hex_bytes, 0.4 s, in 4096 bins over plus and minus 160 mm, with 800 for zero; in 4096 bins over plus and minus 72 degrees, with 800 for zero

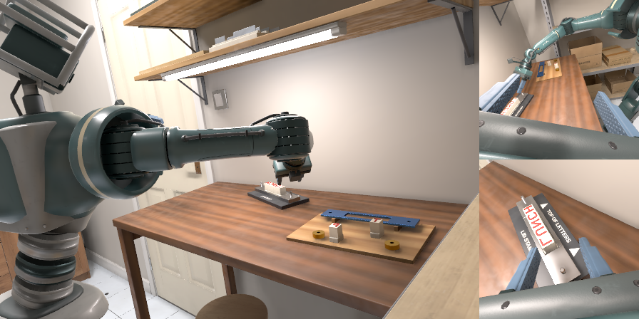R 126 282 1122, -6 63 78, 100 -1 8, 58. L -323 54 1158, 72 20 -67, -67 43 -60, 110. Base. Camera 1266, -2 17 99, 99 15 0

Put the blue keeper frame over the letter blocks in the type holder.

7218F06CE67A80592D797800800800800800800000800800800
